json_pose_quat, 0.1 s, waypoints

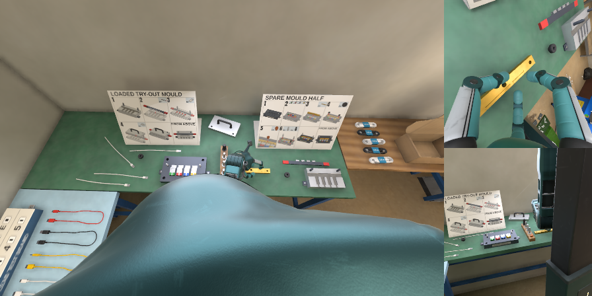R 354 -251 44, -17 -60 -78, -94 -15 31, 36, tips 0 -27 152, 23 13 152, -23 13 152. Base. Camera 92 -15 860, 45 -11 -89, -24 -97 0
{"arm": {"position": [0.354, -0.251, 0.044], "rotation": [0.304, 0.749, -0.576, 0.123], "gripper": 0.036, "thumb": [0.000, -0.027, 0.152], "index": [0.023, 0.013, 0.152], "middle": [-0.023, 0.013, 0.152]}, "base": [0.000, 0.000, 0.000]}

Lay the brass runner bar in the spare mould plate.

{"arm": {"position": [0.357, -0.244, 0.028], "rotation": [0.304, 0.750, -0.574, 0.123], "gripper": 0.037, "index": [0.023, 0.014, 0.152]}}
